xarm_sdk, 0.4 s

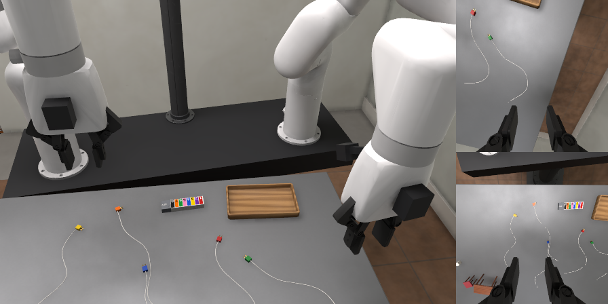R 411 -196 1034, 0 0 -100, 9 100 0, 38. L 611 205 970, 4 -7 -100, -11 99 -8, 43. Camera 931 -78 1420, -76 17 -62, 22 98 0
right.set_servo_cartesian([411.2, -196.4, 1034.4, -180.0, -0.1, 174.7])
right.set_gripper_position(367)
left.set_servo_cartesian([610.8, 205.1, 969.7, -175.7, 1.8, -173.3])
left.set_gripper_position(408)

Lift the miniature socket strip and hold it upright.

right.set_servo_cartesian([400.7, -180.4, 1009.6, -179.9, -0.1, 162.7])
right.set_gripper_position(360)
left.set_servo_cartesian([597.3, 200.9, 962.5, -164.0, 1.8, -158.4])
left.set_gripper_position(361)
